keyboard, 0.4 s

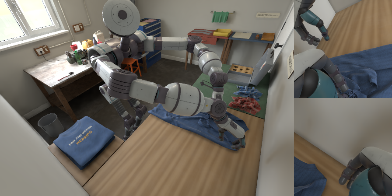R 390 693 433, 0 100 0, 82 0 -57, 40, tips 21 28 153, 30 88 155, 6 89 155. L 399 733 671, -1 100 0, 10 0 100, 0, tips 21 -50 151, 29 -70 153, 6 -70 153. Base. Camera 797, -5 63 77, 100 8 0

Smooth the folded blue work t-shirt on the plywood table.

R> a11 s16 q2 L> a6 f7 s32 q5
